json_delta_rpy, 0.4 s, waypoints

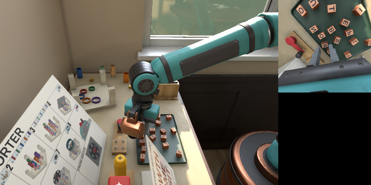R 815 66 46, 0 0 -100, -91 41 0, 27. Camera 871 588 572, -7 -82 -56, -100 6 3

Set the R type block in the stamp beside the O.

{"arm": {"position": {"x": -0.7, "y": 0.9, "z": -20.9}, "rotation": {"roll": 0.2, "pitch": -0.1, "yaw": 0.0}}}
